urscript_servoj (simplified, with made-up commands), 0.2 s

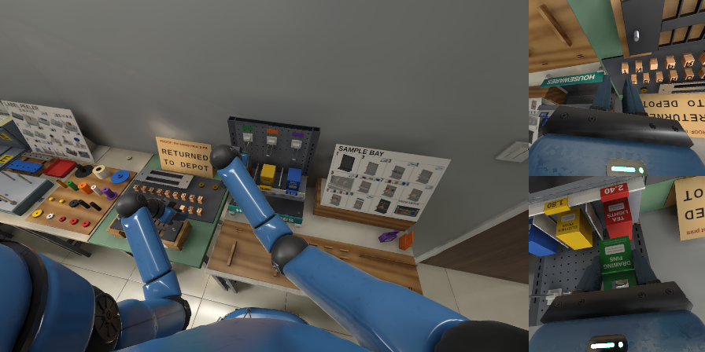R joints -42 39 76 -29 -86 43, 641 138 336, 64 -8 -76, 12 99 0, 52. L joints 34 2 115 24 -105 -57, 451 360 216, 35 -23 -91, 53 85 -1, 24. Torso joints 793. Base. Camera 106 6 925, 62 5 -78, 8 -100 0
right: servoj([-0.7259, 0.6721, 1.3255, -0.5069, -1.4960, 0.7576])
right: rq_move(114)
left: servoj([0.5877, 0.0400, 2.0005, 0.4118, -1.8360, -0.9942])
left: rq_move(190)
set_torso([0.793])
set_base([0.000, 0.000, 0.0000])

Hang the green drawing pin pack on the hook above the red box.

right: servoj([-0.7017, 0.7040, 1.2639, -0.4991, -1.4581, 0.7551])
right: rq_move(140)
left: servoj([0.5873, 0.0404, 1.9996, 0.4115, -1.8357, -0.9940])
set_base([0.000, 0.000, 0.0002])
